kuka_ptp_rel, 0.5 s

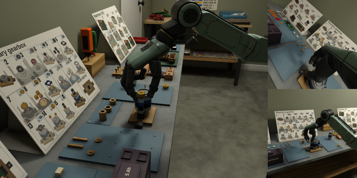R joints 2 4 113 -1 -80 2, 588 -2 110, 0 0 -100, 100 -7 0, 27, tips 18 32 149, 31 79 150, 8 78 150, -13 48 80. Torso joints 766. Camera 753 659 437, -19 -89 -42, -98 21 0

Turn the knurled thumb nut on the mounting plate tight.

PTP_REL {A1 4.42, A2 0.06, A3 0.00, A4 2.82, A5 0.00, A6 -4.67}
GRIP(25.7)
SET_thumb({thumb_x -1.0, thumb_y -0.8, thumb_z 0.0})
